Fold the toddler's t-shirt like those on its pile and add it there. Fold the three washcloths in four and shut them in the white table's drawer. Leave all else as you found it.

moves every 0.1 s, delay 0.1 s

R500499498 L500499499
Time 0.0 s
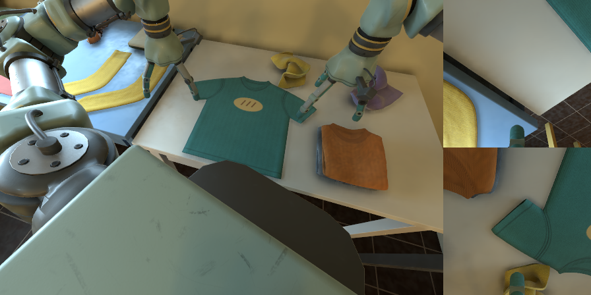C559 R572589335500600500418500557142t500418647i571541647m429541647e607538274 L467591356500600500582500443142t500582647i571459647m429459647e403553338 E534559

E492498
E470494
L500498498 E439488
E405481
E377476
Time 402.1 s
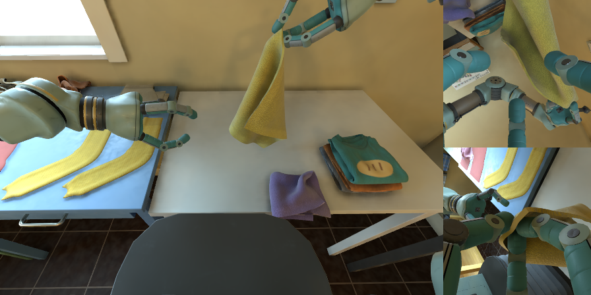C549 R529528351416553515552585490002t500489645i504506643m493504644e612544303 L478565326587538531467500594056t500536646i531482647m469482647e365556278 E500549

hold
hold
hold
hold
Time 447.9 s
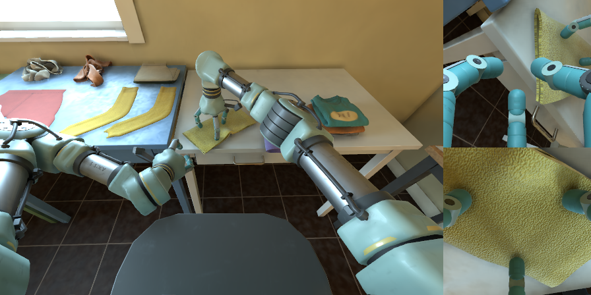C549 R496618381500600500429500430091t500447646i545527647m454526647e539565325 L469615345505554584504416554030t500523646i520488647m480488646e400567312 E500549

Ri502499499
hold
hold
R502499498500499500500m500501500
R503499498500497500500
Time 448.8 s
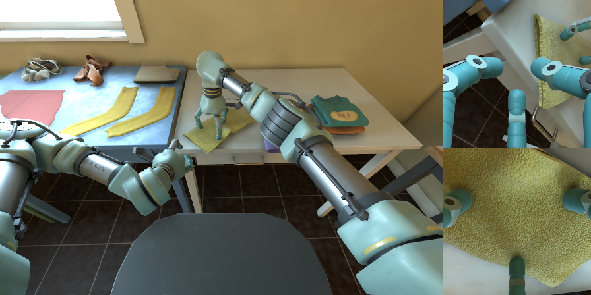C549 R496618381500600500435500424090t500447646i546526646m454527647e540565325 L469615345505554584504416554030t500523646i520488647m480488646e400567312 E500549

R505499498500488500500
R505500498500488500500
R505499498500488500500
R505499498500488501500
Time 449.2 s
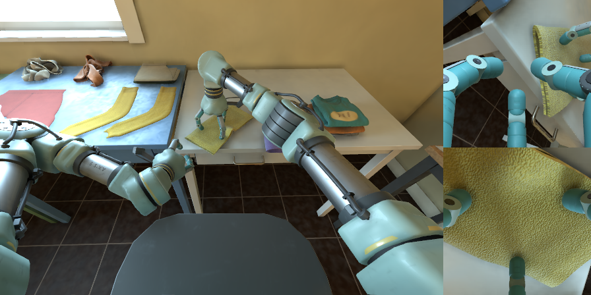C549 R498618381500600500446500416090t500447646i546526647m454527647e541565326 L469615345505554584504416554030t500523646i520488647m480488646e400567312 E500549

R504499498500488501500
R504500498500488500500
R504499498501488500500
R504499498501488500500
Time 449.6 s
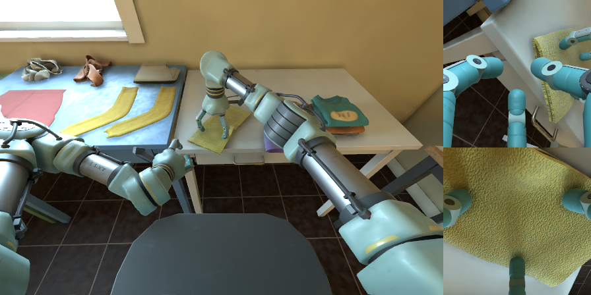C549 R499618381500600500459500409090t500447646i546526647m454527647e542566326 L469615345505554584504416554030t500523646i520488647m480488646e400567312 E500549

R505499498500488500500t500500501
R504499498500488500500
R504499498500488500500
R504499497500488500500
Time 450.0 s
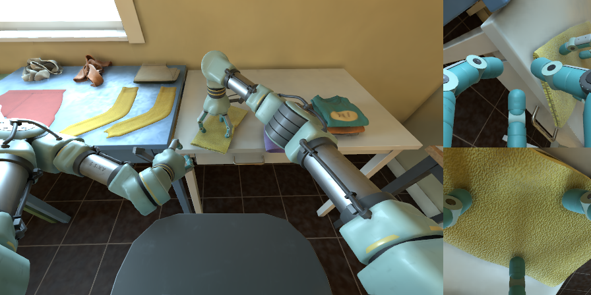C549 R500618381500600500472500404090t500447647i546526647m454527647e543567326 L469615345505554584504416554030t500523646i520488647m480488646e400567312 E500549

R504499495500488500500
R503499493500488500500t500500499
R503499491500488500500i502500500
R503500489500488500500
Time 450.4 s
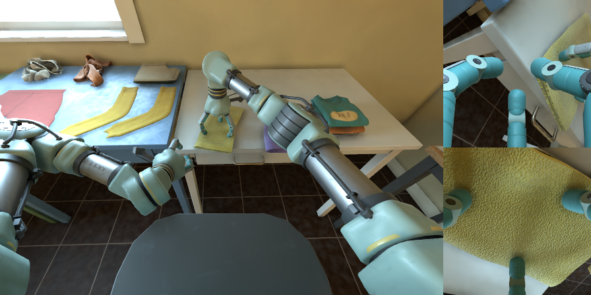C549 R501618380500600500486500401090t500447647i546526647m454527647e545568326 L469615345505554584504416554030t500523646i520488647m480488646e400567312 E500549

R503500488500489501500
R503499489500490501500
R503499492500492500500i501501500
R502499494500494500500
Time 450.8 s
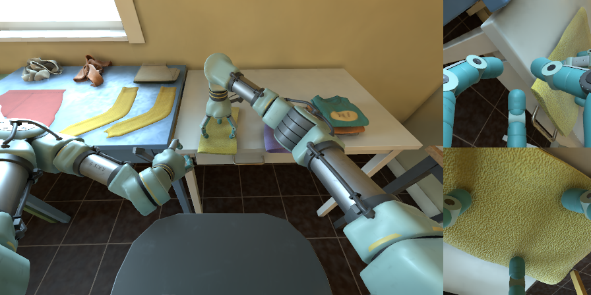C549 R501618377500600500498500400090t500447646i546526647m454526647e549570326 L469615345505554584504416554030t500523646i520488647m480488646e400567312 E500549

Ri502502500
Rm500500499
hold
Rt500501500
hold
R501499498 Lt500505500i504498500m496498500
R501497498501500500500
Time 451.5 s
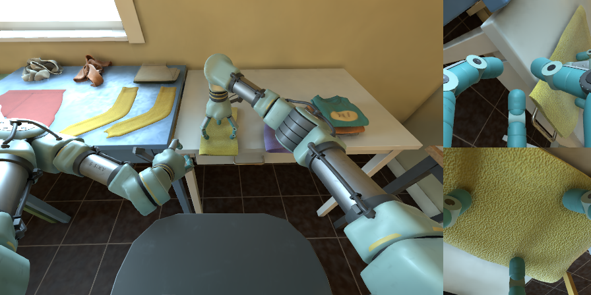C549 R501618376500600500503500400090t500447646i546526647m454526646e550571326 L468615345505554584504416554030t500523646i520488647m480488646e400567312 E500549

R501494497i501501500m499501501
R502489496502500500500
R502485496503500501500t500505500i497499500m504498501
R503483495506499501500t500512500i490494500m510494500 L502498499
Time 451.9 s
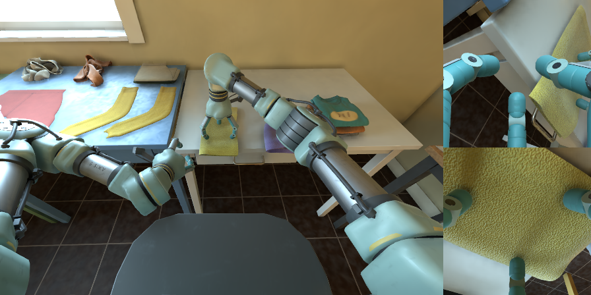C549 R501617376500600501503501400091t500447646i547527647m454527646e550570326 L468615345505554584504416554039t500528646i524487647m477486646e400567312 E500549

R503483493508498501500t500512500i490494500m510494500 L503499499500501500500
R505484488511497502500t500512500i490494500m510494500 L504499499500502500500
R507486482515496503500t500512500i490494500m510494500 L505500498499503500500
R510489474517496503500t500512500i490494500m510494500 L507501498499504500500
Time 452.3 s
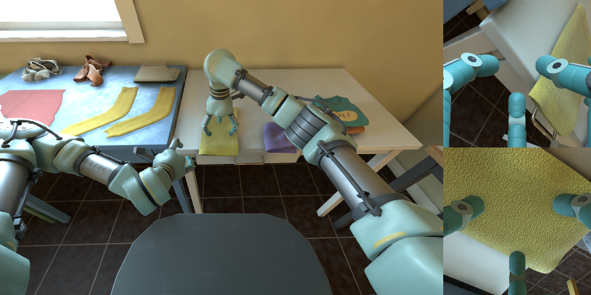C549 R502612374499600510504510401068t500460647i537522647m463521647e557570326 L469615345506554584504416554039t500528646i524486647m476486646e400567312 E500549

R512490468518495503500t500505500i489494500m510494500 L509502497499504500500
R513491464518495503500t500505500i495497500m505497500 L511503497500504500500
R513492464518494504500i495497500m504498500 L512503497500504500500
R513494465518494504500t500506499i495497498m505497498 L512504497500504500500
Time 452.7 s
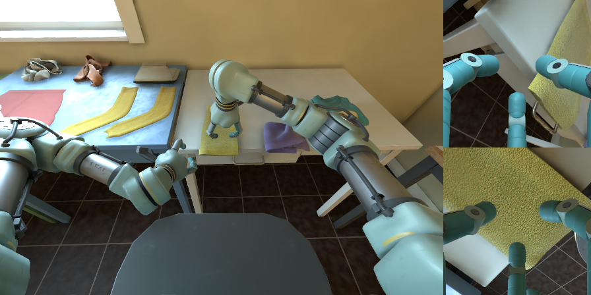C549 R505608365495595531509531405044t500470647i526515647m474515647e571574324 L471616345510555583506417555039t500528646i524486647m476486646e401567313 E500549

R513496467517494503500t500501500i498499500m502499500 L512504498499504501500
R513498471517495503500 L512504498499504500500
R512502475516495503500 L511503498499504500500
R512508478515496503500 L511504498500505500500
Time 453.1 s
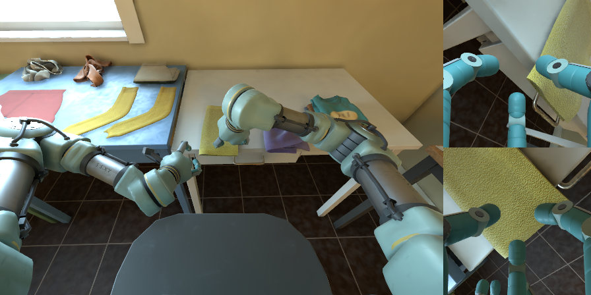C549 R510607355488586550513551415038t500474646i524514646m477514646e583578321 L475618344513556582509417555039t500528646i524486647m476486646e403568314 E500549

R512515479514496502500 L512505498500505500500
R512521481514496502500e518544473 L513506498500504500500
R511525482514496502500e519547468 L512506498499504500500
R511527484514496502500 L512506498499504500500
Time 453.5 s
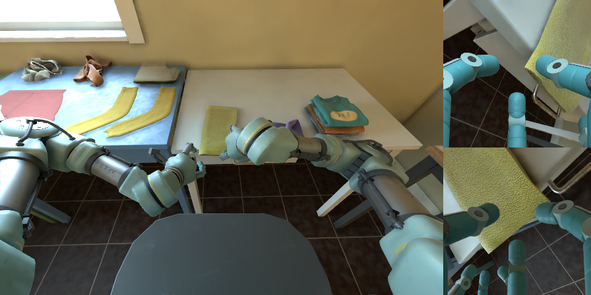C549 R513611349483576563516565426039t500473646i524514647m476514647e590589314 L479620344518556581512417555039t500528646i524486647m476486646e405568315 E500549

R510525486514496502500 L511504499499504500500
R507521489514496502500 L510503499500504501500
R504515492513496502500 L508502499500504500500
R502509497510497502500 L506501500
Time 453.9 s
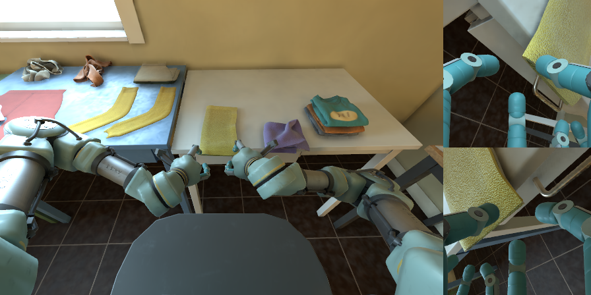C548 R513621344478564574517577438039t500473646i524514647m476514647e593603302 L480623344522557579515418555039t500528646i524486647m476486646e403570317 E500549

R500504501 L505500503e504494503
R498502506 L504500506
R497501509 L504499509
R496501511 L503500510
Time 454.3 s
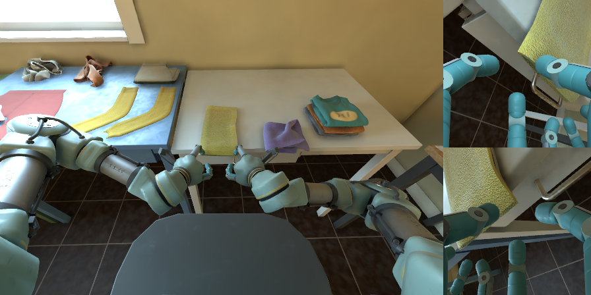C549 R513623341475557578517582446039t500473646i524514647m476514647e596605295 L482624342524557579516418554039t500528646i524486647m476486646e404568314 E500549

R496500513 L503499512
R496500514 L503499513
R496499515 L503498513
R496499513 L502499512
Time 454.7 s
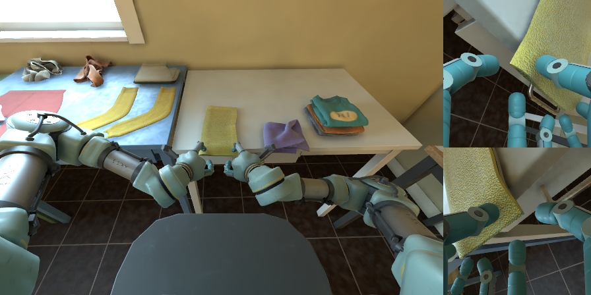C548 R512624349475557578517582446039t500473646i524514647m476514647e595604300 L483624349524557579516418555039t500528646i524486647m476486646e405567318 E500549

R496499511 L502499511
R497500508 L502499508
R498499506 L502499505
hold
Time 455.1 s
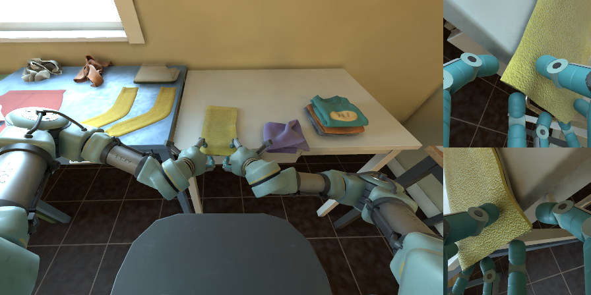C548 R511624353475557578517582446039t500473646i524514647m476514647e594602302 L484624354524557579516418555039t500528646i524486647m476486646e406565319 E500549

hold
R500499499
L500498499
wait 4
R500499500
hold
hold
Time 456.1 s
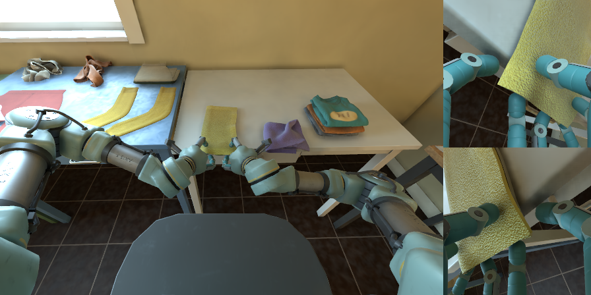C548 R510625354475557578517582446039t500473646i524514647m476514647e594602302 L484624354524557579516418555039t500528646i524486647m476486646e406565319 E500549

hold
R499498499i499499500m501499500 L500498499t500498500i498501500m501501500
R499496499t500505498i493496497m507496497 L501497500i496502499m504502499
R498495499t500510496i487492494m513492494 L501495500t500498500i497501500m502501500
R499495500t500513495i484491492m516490492 L502495500t500497499i496502499m504502499
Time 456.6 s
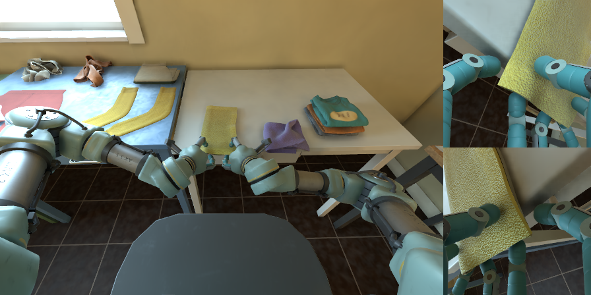C548 R510624354475557578517582446032t500475646i521512645m480512645e594602302 L484624355524557579516418555035t500526646i522487646m478487646e406565319 E500549

R499495500i488493495 L502495500t500492497i491506496m509505496
R499495500t500508498m508495497 L502495500t500489496i487508494m513508494
R499495500i495497499 L501495500t500493498i491506496m509505496
R499496500t500506499i495498499m506498499 L501495500t500496499i495503498m505503498
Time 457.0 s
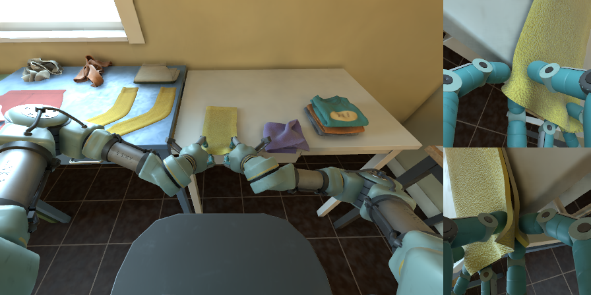C548 R510623355475557578517582446009t500485643i509505641m490505641e593602303 L484623355524557579516418555015t500518643i512493642m487493642e406564319 E500549

R500496500t500506498i494497498m506497498 L500495500t500497500i496502499m503502500
R500495500t500507498i493497498m507497498 L500495500i496502499m504502500
R500495501i493496497m508496496 L500495500t500496499i495503498m504502499
R500495501t500507497i492496497 L500495500t500495499i495503498m505503498
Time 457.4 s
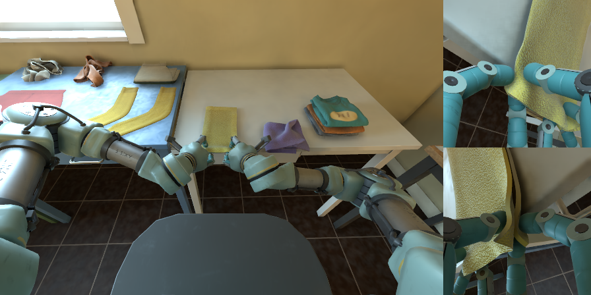C548 R510622355475557578517582446008t500486644i509505642m490504642e593601304 L485621355524557579516418555009t500515643i510494642m490495642e406563319 E500549

R500495501t500508497i492496496m509496496 L500495500i494503498m506503498
R500495501 L500495500t500496499i494503497
R500496500i491496496 Lt500496499i493504497m507503497
Rt500509496i491495495m510495495 Lt500495498i492504496m508504496
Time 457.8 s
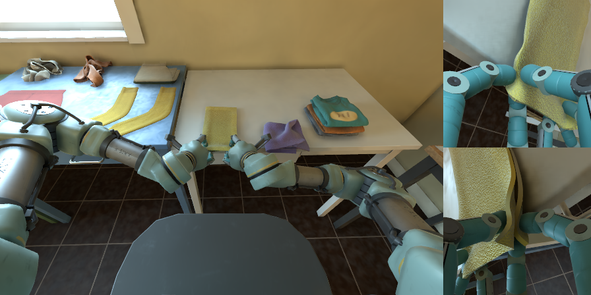C548 R510621356475557578517582446007t500486645i509505643m491505643e593600304 L485620356524557579516418555006t500512643i509495643m491495643e406562319 E500549

Lt500495498
Ri490495495 Lt500494498i491505496m509504496
Li491505495
Rt500509496 Li490505495m510505495
Rm511495494 Lt500493497i489506494m511505494
Rt500510495 Lt500492497
Ri490494494m511494494 Lt500492496
Lt500492496i488506493m512506493
Lt500492496
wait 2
R500494500 L500495500
R500490501 L500491501
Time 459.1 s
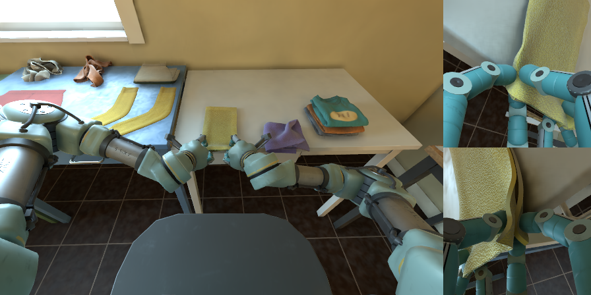C548 R510621356475557578517582446007t500487645i509505643m491505644e593600304 L485620356524557579516418555005t500511644i509495644m491496644e406562320 E500549

R500483502 L500484503
R501479503 L499479503
R501473504 L499474504
R501470505 L499470505
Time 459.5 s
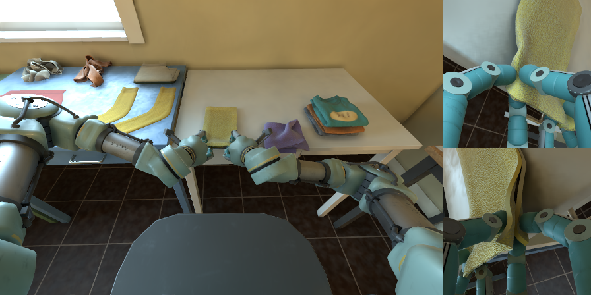C548 R510615357475557578517582446007t500487645i509505643m491505644e592598306 L484615357524557579516418555005t500511644i509495644m491496644e406558320 E500549

R500467505 L500468505
R501467504 L500467503
R501465501 L500466501e500468498
R500465498 L500465498e499468497
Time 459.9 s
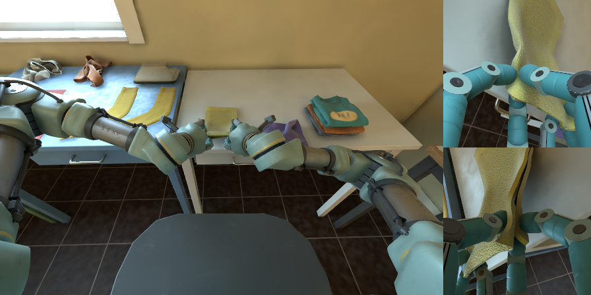C548 R510605359475557578517582446007t500487645i509505643m491504644e592591310 L484605359524557579516418555005t500511644i509495644m491496644e405550319 E500549

R500464494 L500464495500500501500
R500463492 L500463491
R500463489 L500463489
R500463488 L500463487
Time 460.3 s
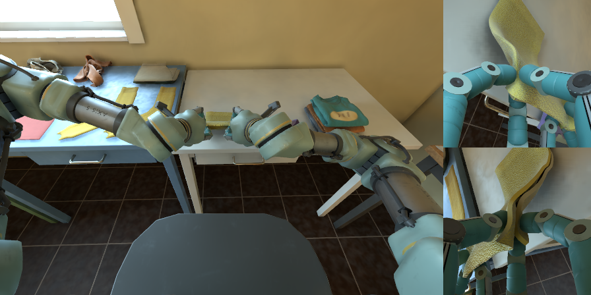C548 R510593357475557578517582446007t500487645i509505643m491504644e591583314 L484592357523557579517418555005t500511644i509495644m491496644e405538318 E500549

R501465487e495471510 L500465487
R501466486e496469509 L500466486
R501469487e497470508 L501469487
R500472488e498470507 L500473488
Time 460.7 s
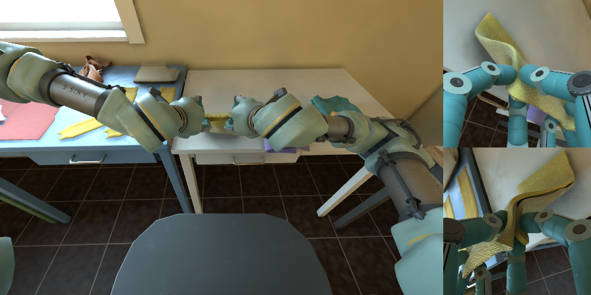C548 R510581353475557578517582446007t500487645i509505643m491504644e589573318 L484581353523557579517418555005t500511644i508495644m491496644e404528315 E500549

R500476489e498472505 L500476489
R500477489e499474504 L500477489
R500479489e499476503 L500479489
R500480489e498478502 L501480489
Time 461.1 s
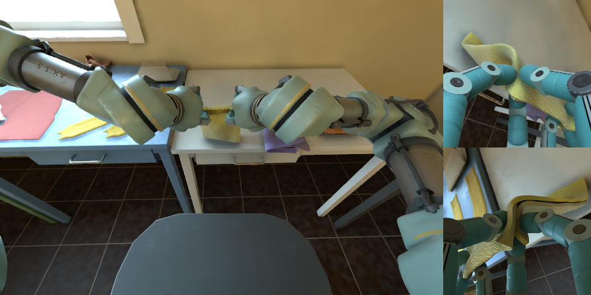C548 R510573350475557578517582446007t500487645i509505643m491504644e589561320 L484572350523557579517418555005t500511644i508495644m491496644e404519312 E500549

R500482490 L501482490
R500484491 L501484491
R500488493 L500488493
R500490494 L500490495
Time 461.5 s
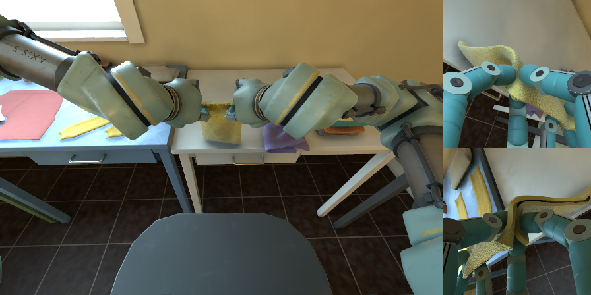C548 R510567347475557578517582446007t500487645i509505643m491504644e588553321 L484567347523557579517418555005t500511644i508495644m491496644e405514310 E500549

hold
hold
hold
hold
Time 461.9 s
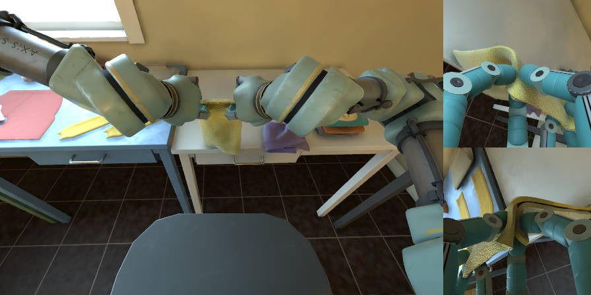C548 R510566346475557578517582446007t500487645i509505643m491504644e588550321 L484565346523557579517418555005t500511644i508495644m491496644e404512308 E500549

hold
hold
hold
hold
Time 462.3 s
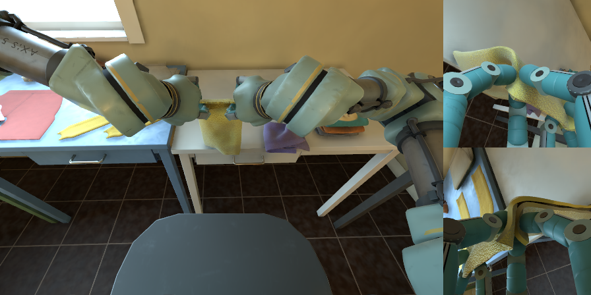C548 R510566346475557578517582446007t500487645i509505643m491504644e588550321 L484565346523557579517418555005t500511644i508495644m491496644e404512308 E500549

hold
hold
hold
hold
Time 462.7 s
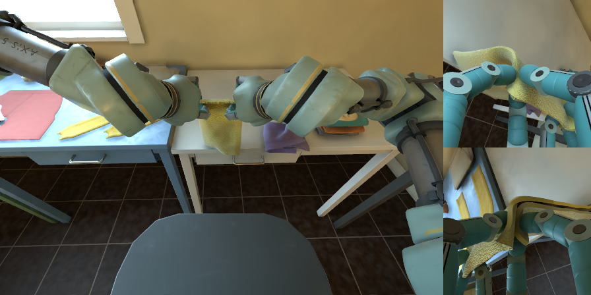C548 R510566346475557578517582446007t500487645i509505643m491504644e588550321 L484565346523557579517418555005t500511644i508495644m491496644e404512308 E500549

hold
hold
hold
hold
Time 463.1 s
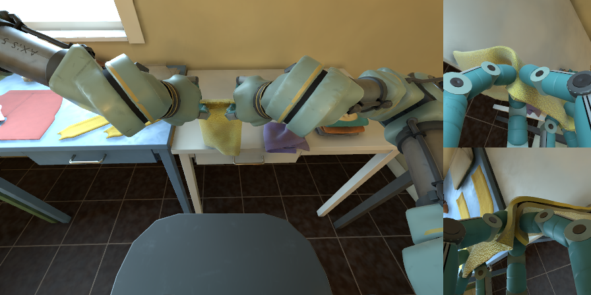C548 R510566346475557578517582446007t500487645i509505643m491504644e588550321 L484565346523557579517418555005t500511644i508495644m491496644e404512308 E500549

hold
R500498498499500500500 L500498497499500500500
R500497497497500500500 L500498497497500500500
R500496496495500500500 L500497496495500500500
R500496494493501499500 L500496495493500500500
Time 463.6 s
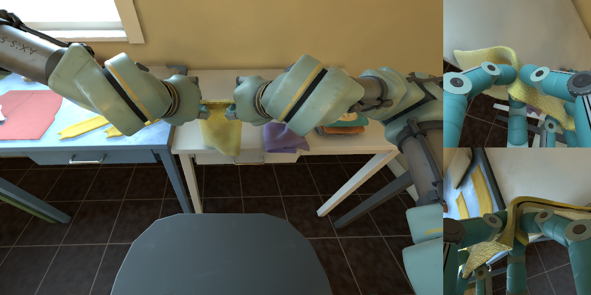C548 R510566346475558577517581444007t500487645i509505643m491504644e588549321 L484565346523558578517419556005t500511644i508495644m491496644e404511308 E500549

R500496493491501499500 L500496493491500500500
R500495492490500500500 L500495492490500500500
R500495492489500500500 L500495492489500500500
R501495492489500500500i489494494 L500495492489500500500
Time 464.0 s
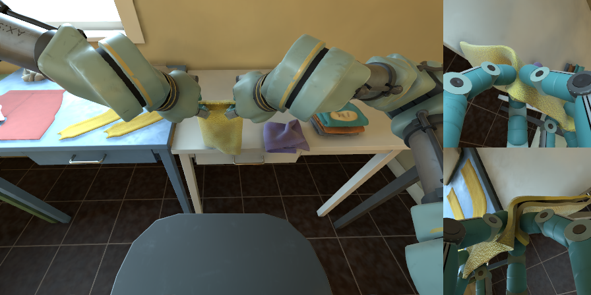C548 R510565344476565572517576437007t500487645i509505643m491505644e588544321 L484565344523566572517425563005t500511644i509495644m491495644e403509306 E500549

R501496493489500500500 L500495493489500500500i488507493m512506493
R501496494489500500500 L500496494489500499500
R500497496490500500500 L501497495490500499500
R500499497492500500500 L501499497492500500500t500492496
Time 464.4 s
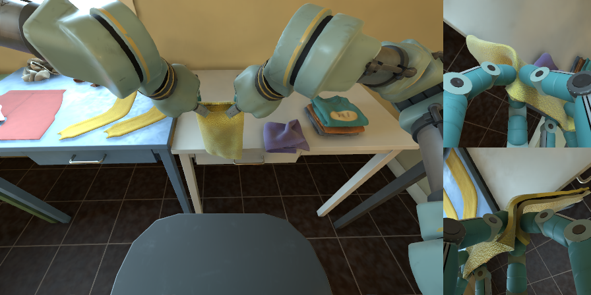C548 R510564342476574562517567427007t500487645i509505644m491505644e589540320 L484564342523574563517434573005t500511644i509495644m491495644e402507304 E500549

R500503499 L500504499
R500508500e499516503 L500508500
R500511501e500519503 L500512501
R500512501 L500512501
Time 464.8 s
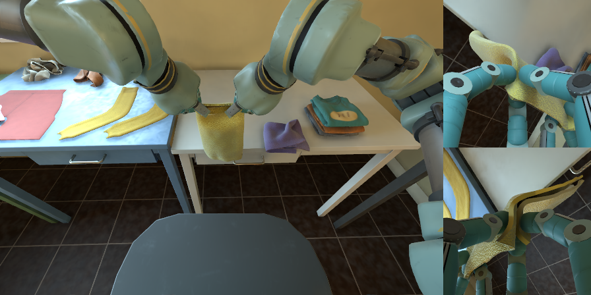C548 R510565341476579557517561423007t500487645i509505644m491505644e589541320 L484565341523579557517439577005t500511644i509495644m491495644e402508304 E500549

R500510501 L500510501
R500507500 L500506500
L500503499
hold
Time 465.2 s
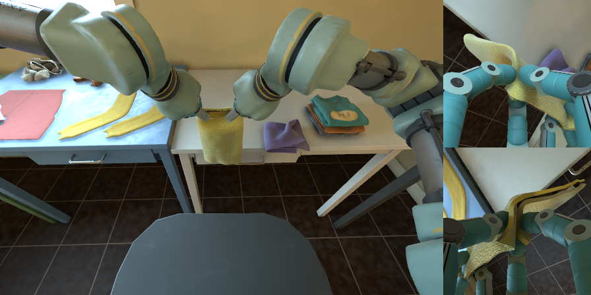C548 R510569342476579557517561423007t500487645i509505644m491505644e589545320 L484569342523579557517439577005t500511644i509495644m491495644e402510306 E500549

hold
L500499499
hold
hold
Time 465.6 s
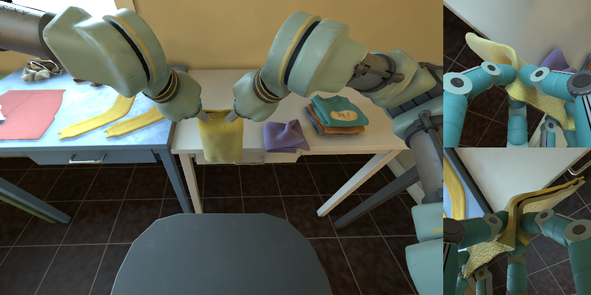C548 R510569342476579557517561423007t500487645i509505644m491505644e589545321 L484569342523579557517439577005t500511644i509495644m491495644e402510306 E500549

hold
hold
hold
hold
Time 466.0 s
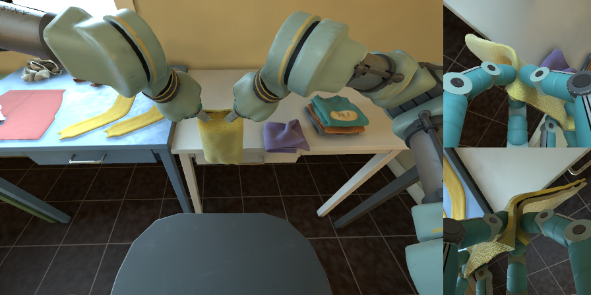C548 R510569342476579557517561423007t500487645i509505644m491505644e589545321 L484569342523579557517439577005t500511644i509495644m491495644e402511306 E500549

hold
hold
hold
R501500502 L500500502
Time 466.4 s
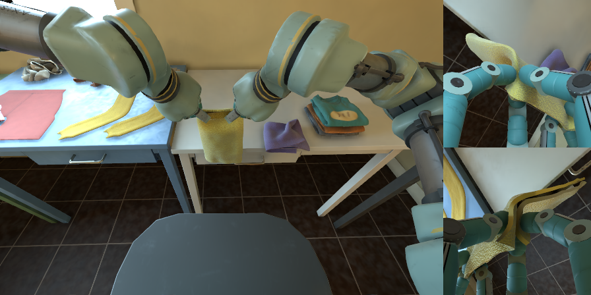C548 R510569342476578557517561423007t500487645i509505644m491505644e589545321 L484569342523579557517439577005t500511644i509495644m491495644e402511306 E500549

R501501506 L500501506
R500503511 L500503511
R500505516 L500504516
R500506520 L499506520
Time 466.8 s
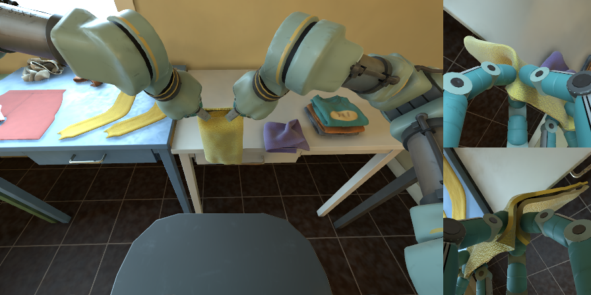C548 R510570345476579557517561423007t500487645i509505644m491505644e589547321 L484570345523579557517439577005t500511644i509495644m491495644e402512307 E500549

R500507523 L499506523
R500507524 L499507525
R500508525501500500500e493529502 L500508525501500500500
R500508525502500500500e494528501 L500508525502500500500
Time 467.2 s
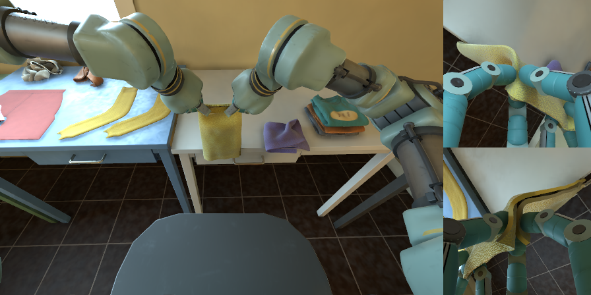C548 R510573353476579557517561423007t500487645i509505644m491505644e588554321 L484573353523579557517439578005t500511644i509495644m491495644e402516309 E500549

R500508525503500500500e491529501 L500508525503500500500
R500508525503500500500 L500507525503500500500
R500509524503500500500 L500509524503500500500
R500509525503500500500 L500509524503500499500
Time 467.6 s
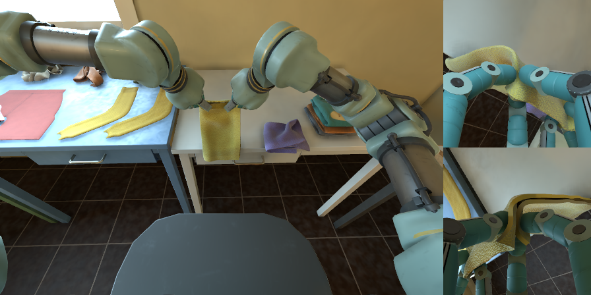C548 R510577362476577559517563424007t500487645i509505644m491505644e586562321 L484576362523577559517437576005t500511644i509495644m491495644e403522312 E500549

R500508525503500500500 L500509525503500500500
R500509524503500500500 L499509525503500500500
R500510524504500500500 L500510524503500500500
R500510524504500500500 L499510524504500500500
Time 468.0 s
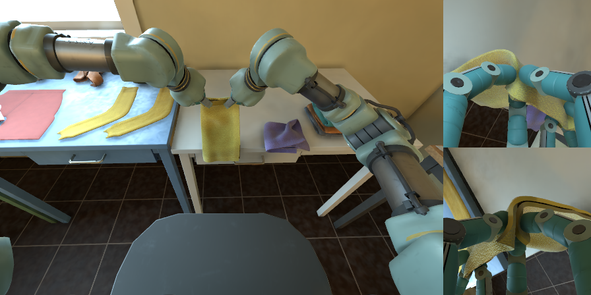C549 R513579371475575561518565426007t500487645i509505644m491505644e587569321 L488579371523576561517435574005t500511644i509495644m491495644e407526314 E500549

R500511523504500500500 L500511523504500500500
R500511523504501500500 L500511523504500500500
R500512523504500500500 L500512523504500500500
R500513523504500500500e490520497 L500512523504500500500
